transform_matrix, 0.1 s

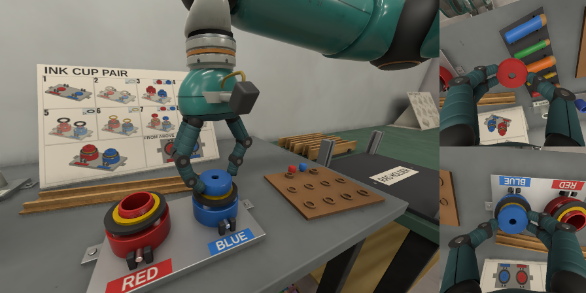R 385 -112 87, 1 -2 -100, -10 99 -2, 46, tips 0 -33 145, 12 31 146, -12 30 147. L 396 242 120, 0 1 -100, 32 95 0, 45, tips 0 31 145, 12 -31 146, -12 -31 146. Base. Head -23 20. Camera 193 -37 208, 86 -37 -34, -40 -92 0
right matrix: -0.995 -0.098 0.006 0.385 -0.098 0.995 -0.021 -0.112 -0.004 -0.021 -1.000 0.087; gripper: 0.046; thumb: 0.000 -0.033 0.145; index: 0.012 0.031 0.146; middle: -0.012 0.030 0.147
left matrix: -0.948 0.318 -0.003 0.396 0.318 0.948 0.006 0.242 0.005 0.004 -1.000 0.120; gripper: 0.045; thumb: 0.000 0.031 0.145; index: 0.012 -0.031 0.146; middle: -0.012 -0.031 0.146
base: 0.000 0.000 0.000
head: -0.408 0.350

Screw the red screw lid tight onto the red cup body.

right matrix: -0.953 -0.303 0.010 0.385 -0.303 0.953 -0.019 -0.111 -0.004 -0.021 -1.000 0.087; gripper: 0.051; thumb: 0.000 -0.036 0.145; index: 0.012 0.034 0.146; middle: -0.012 0.033 0.147
left matrix: -0.948 0.318 -0.003 0.395 0.318 0.948 0.006 0.242 0.004 0.005 -1.000 0.121; gripper: 0.030; thumb: 0.000 -0.001 0.134; index: 0.012 -0.004 0.137; middle: -0.012 -0.003 0.137
head: -0.406 0.350
